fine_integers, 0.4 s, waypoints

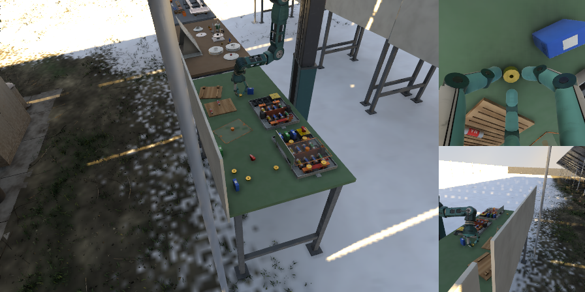R 338 82 881, -7 12 -99, -46 88 14, 34, tips 0 -25 153, 22 13 152, -22 13 153. Base. Camera 408 1679 1890, 6 -72 -69, -100 1 -9
33803,8243,88127,7450,-30034,-2039,3391,0,-2546,15259,2172,1254,15216,-2185,1261,15252,0,0,0

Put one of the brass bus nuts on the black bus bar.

33803,8243,86727,7445,-30062,-2035,3279,0,-2496,15255,2119,1229,15212,-2131,1236,15248,-7,-1,-7
